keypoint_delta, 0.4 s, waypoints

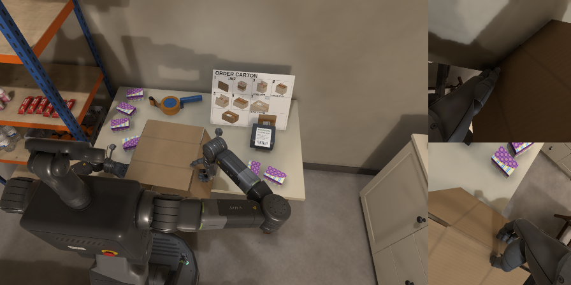R -72 1063 606, -74 65 17, 63 76 -15, 42, tips 15 18 125, 21 74 126, 3 77 126, -12 75 122, -27 77 110. L -324 1136 637, 88 -42 -21, -41 -91 10, 33, tips 55 -104 74, 26 -145 95, 3 -158 96, -18 -145 97, -40 -123 85. Base. Camera 2047, 0 82 57, 100 0 0

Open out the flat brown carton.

R475524504502503499496496500t500501500i500500500m501498500r500500500l500500500 L511501499498500498497491500t500500500i500504504m503502503r500501501l500500500 B500500500
